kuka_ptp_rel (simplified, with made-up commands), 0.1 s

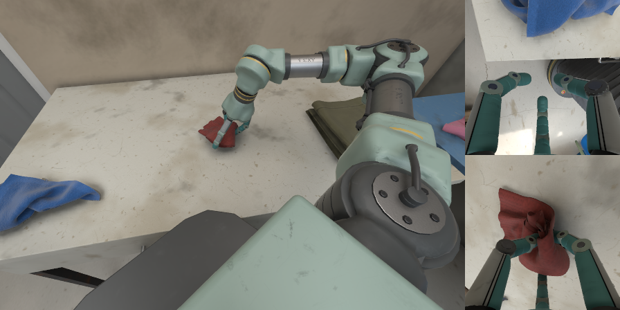R joints 95 76 -98 122 -124 84 35, 444 -364 817, 30 10 -95, -94 22 -27, 56, tips 0 -9 147, 15 10 149, -70 40 147. L joints 108 57 -103 97 -99 98 -82, 491 296 898, 0 -25 -97, -1 -97 25, 39, tips 0 28 146, 24 -14 147, -24 -14 146. Torso joints 229. Base. Head -42 50. Camera 82 -52 1260, 48 -43 -77, -67 -74 0

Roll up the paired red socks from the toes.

R: PTP_REL {A1 1.12, A2 -1.84, A3 -0.52, A4 -1.99, A5 0.74, A6 3.63, A7 -2.02}
R: GRIP(40.9)
